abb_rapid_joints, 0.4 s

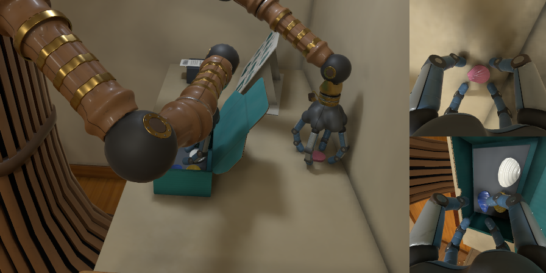R joints 42 60 -104 117 79 -96 125, 410 -70 100, -38 0 -92, 65 -71 -27, 61, tips 0 -40 179, 40 0 179, 0 41 179, -40 0 179. L joints 8 77 -114 45 97 -63 -86, 834 69 18, 0 0 -100, 56 83 0, 79, tips 0 49 179, 50 0 179, 0 -49 179, -49 0 179. Torso joints 407. Base. Camera 505 -939 689, -2 85 -53, 100 5 3
T_ROB_R: MoveAbsJ [41.8,60.0,-104.1,116.5,78.9,-96.5,124.6], vmax, fine, tool0;
T_ROB_R: g_MoveTo 61.4;
T_ROB_R: Set_thumb [0.0,-40.2,179.1];
T_ROB_R: Set_index [40.4,-0.4,178.6];
T_ROB_R: Set_middle [-0.2,40.8,178.8];
T_ROB_R: Set_ring [-40.3,-0.1,178.7];
T_ROB_L: MoveAbsJ [8.4,76.7,-114.3,45.4,97.5,-63.4,-86.0], vmax, fine, tool0;
T_ROB_L: g_MoveTo 78.6;
T_ROB_L: Set_thumb [0.0,49.1,179.1];
T_ROB_L: Set_index [49.6,0.3,179.1];
T_ROB_L: Set_middle [0.0,-49.0,178.9];
T_ROB_L: Set_ring [-48.8,-0.1,178.8];
Set_torso [407.1];
Set_base [0.0,0.0,0.0];

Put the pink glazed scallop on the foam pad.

T_ROB_R: MoveAbsJ [42.7,64.3,-102.2,127.8,74.3,-97.7,128.4], vmax, fine, tool0;
T_ROB_R: g_MoveTo 61.5;
T_ROB_R: Set_thumb [0.0,-40.3,179.1];
T_ROB_R: Set_index [40.4,-0.3,178.8];
T_ROB_R: Set_middle [-0.3,40.6,178.7];
T_ROB_R: Set_ring [-40.8,0.1,178.9];
T_ROB_L: MoveAbsJ [8.3,76.6,-114.4,45.4,97.4,-63.4,-85.9], vmax, fine, tool0;
T_ROB_L: g_MoveTo 60.8;
T_ROB_L: Set_thumb [0.0,37.9,179.1];
T_ROB_L: Set_index [38.4,0.3,179.1];
T_ROB_L: Set_middle [0.0,-38.4,178.9];
T_ROB_L: Set_ring [-38.6,-0.2,178.8];
